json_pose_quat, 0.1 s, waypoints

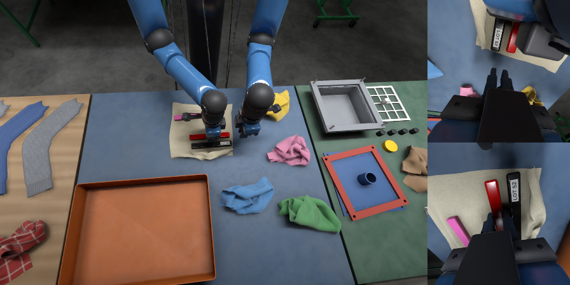R 421 36 17, 0 0 -100, 99 12 0, 21. L 427 156 61, 0 0 -100, -99 -13 0, 13. Base. Camera 738 10 704, -39 5 -92, 0 100 6
{"right": {"position": [0.421, 0.036, 0.017], "rotation": [0.001, -0.663, -0.748, 0.000], "gripper": 0.021}, "left": {"position": [0.427, 0.156, 0.061], "rotation": [0.000, 0.753, -0.658, -0.001], "gripper": 0.013}, "base": [0.000, 0.000, 0.000]}

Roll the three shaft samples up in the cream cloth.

{"right": {"position": [0.421, 0.036, 0.018], "rotation": [0.001, -0.663, -0.749, -0.001], "gripper": 0.027}, "left": {"position": [0.427, 0.155, 0.062], "rotation": [0.001, 0.751, -0.660, -0.002]}}
